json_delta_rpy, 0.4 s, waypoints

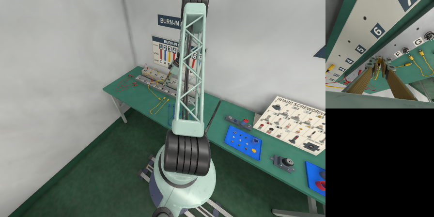R 557 -684 886, 36 28 -89, -61 79 0, 12. Base. Camera 23 147 1648, 36 -52 -78, -82 -57 0

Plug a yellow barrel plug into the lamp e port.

{"arm": {"position": {"x": -0.2, "y": -0.4, "z": -11.1}, "rotation": {"roll": 0.0, "pitch": -2.2, "yaw": 0.1}, "grip": 0.00}}
